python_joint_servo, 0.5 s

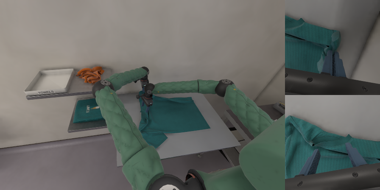R joints 87 8 -101 83 -88 69 -37, 776 219 124, -3 17 -99, 93 37 4, 63. L joints 97 29 -114 70 103 -72 -49, 973 208 154, 1 0 -100, 100 5 1, 3. Torso joints 740. Base. Camera 22 332 966, 73 -9 -67, -11 -99 2
right.servo_j([1.524, 0.143, -1.758, 1.455, -1.533, 1.213, -0.648])
right.gripper.move(0.063)
left.servo_j([1.693, 0.502, -1.993, 1.226, 1.791, -1.257, -0.854])
left.gripper.move(0.003)
torso.move(0.740)
base.move(0.000, 0.000, 0.000)

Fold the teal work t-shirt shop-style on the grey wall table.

right.servo_j([1.507, 0.128, -1.773, 1.409, -1.534, 1.250, -1.055])
right.gripper.move(0.058)
left.servo_j([1.693, 0.502, -1.993, 1.226, 1.791, -1.258, -0.854])
left.gripper.move(0.000)
